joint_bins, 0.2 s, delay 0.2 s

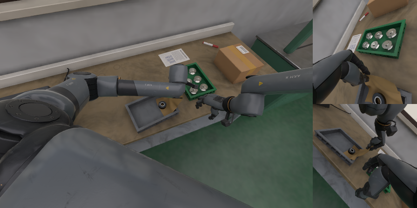R joints 106 44 -135 101 -123 -3 -127, 484 -65 968, 0 1 -100, 52 85 1, 60, tips 17 8 124, 27 85 125, 6 85 125, -16 85 121. L joints 40 41 -65 100 21 -79 75, 573 123 943, -12 11 -99, -98 -16 10, 0, tips 13 -38 124, 24 -48 124, 6 -45 63, -14 -43 57. Torso joints 806. Camera 112 28 1545, 47 21 -86, 41 -91 0

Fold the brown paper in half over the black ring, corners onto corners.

128 128 128 128 128 128 128 159 128 128 128 128 128 128 128 128 128 128 128 128 128 128 128 128 128 128 128 1 128 128 128 128 128 128 128 128 128 128 128 128 128
